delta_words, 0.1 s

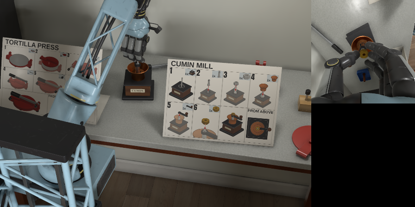R -76 1048 1592, -3 100 -4, -49 -5 -87, 22, tips 0 -21 175, 30 14 176, 0 24 178, -30 16 176. Camera 1237, 0 63 77, 100 0 0

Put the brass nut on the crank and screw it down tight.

R down 4 close 15t500507498i500500500m500488496r500501500
